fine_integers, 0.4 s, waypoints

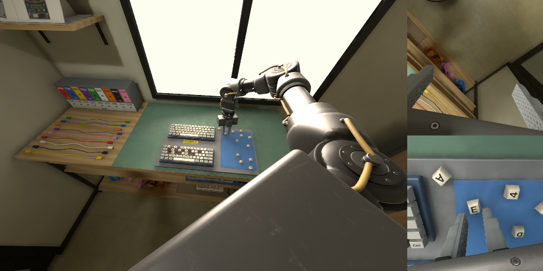R 509 -459 820, -14 7 -99, -41 -91 -1, 22. L 431 450 1195, 0 0 -100, 0 100 0, 110. Head -33 50. Camera 115 -41 1458, 54 -35 -77, -54 -84 0
50949,-45874,81983,-30251,6561,2304,2200,43141,45005,119509,5,-31415,3,11000,-5691,8741

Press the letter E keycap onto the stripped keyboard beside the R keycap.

50899,-45875,81342,-30331,6417,2213,900,43164,45003,119496,20,-31413,6,11000,-5683,8740
